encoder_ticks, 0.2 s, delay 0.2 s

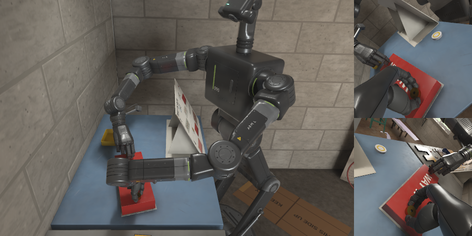R joints 73 42 -93 87 110 -50 -58, 457 -127 62, 0 0 -100, 1 100 0, 19, tips 16 30 124, 24 64 125, 6 64 124, -10 40 64, -21 39 58. L joints 64 18 -63 49 96 -94 -100, 506 119 63, 0 1 -100, 58 81 0, 19, tips 15 -30 124, 24 -63 125, 7 -65 125, -10 -40 64, -21 -39 58. Torso joints 387. Base. Camera 707 760 750, -42 -77 -49, -88 47 3
2880,2530,985,3039,3296,1477,1386,19,16,30,124,24,64,125,6,64,124,-10,40,64,-21,39,58,2773,2258,1336,2608,3137,984,913,19,15,-30,124,24,-63,125,7,-65,125,-10,-40,64,-21,-39,58,387,0,0,2048

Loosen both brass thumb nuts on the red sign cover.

2890,2383,1009,2818,3388,1149,928,3,17,50,118,22,54,122,6,55,121,-10,40,60,-21,39,54,2666,2406,1393,2901,3049,1251,1411,3,17,-49,118,22,-52,122,6,-56,122,-10,-40,60,-20,-39,55,385,0,0,2048
